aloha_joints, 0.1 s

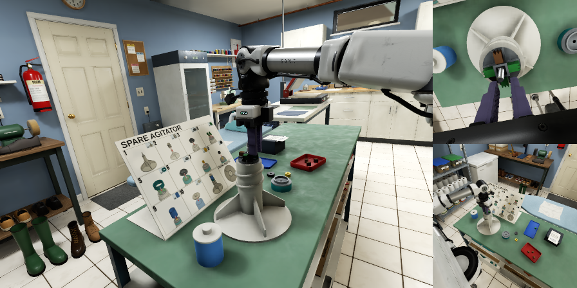R joints -104 103 78 110 74 96 -28, 551 332 216, 1 1 -100, 34 -94 -1, 18. Torso joints 682. Base. Camera 155 719 403, 80 -53 -29, -57 -81 -9
[-1.808, 1.793, 1.365, 1.913, 1.299, 1.680, -0.495, 0.16, 0.682, 0.000, 0.000, 0.000]

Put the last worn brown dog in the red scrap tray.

[-1.800, 1.832, 1.319, 1.876, 1.251, 1.718, -0.485, 0.16, 0.682, 0.000, 0.000, 0.000]
